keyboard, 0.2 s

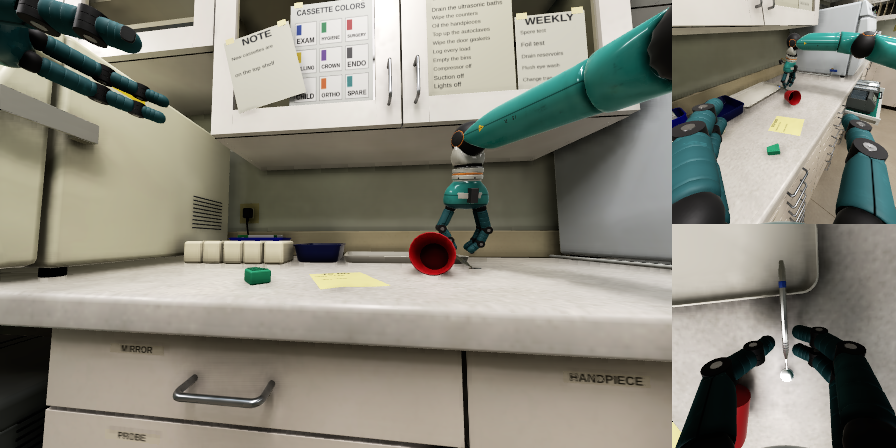R 293 14 525, 2 97 25, 99 1 -15, 19, tips 0 -19 145, 12 17 146, -12 17 146. L -209 -168 228, 84 14 52, 51 13 -85, 126, tips 0 75 145, 12 -74 147, -12 -74 147. Camera 65, 0 -7 100, 100 0 0

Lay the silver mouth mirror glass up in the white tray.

R> f1 w1
